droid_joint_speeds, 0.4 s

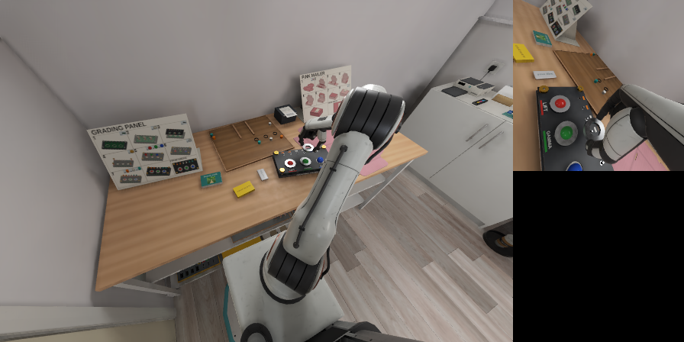R joints 54 32 88 22 74 -126, 518 -396 108, 1 1 -100, 87 49 1, 32, tips 21 30 177, 21 103 178, 9 62 94, -14 59 85, -31 58 76. Torso joints 471. Base. Camera 11 124 732, 58 -25 -78, -40 -92 0

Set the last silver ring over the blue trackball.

[0.29, -0.03, 0.15, 0.07, -0.08, -0.08, 0.88, 0.000, 0.000, 0.000, 0.000, 0.000, 0.000, 0.000, 0.000, 0.000, 0.000, 0.000, 0.000, 0.000, 0.000, 0.000, 0.000, 0.000, 0.000, 0.000]
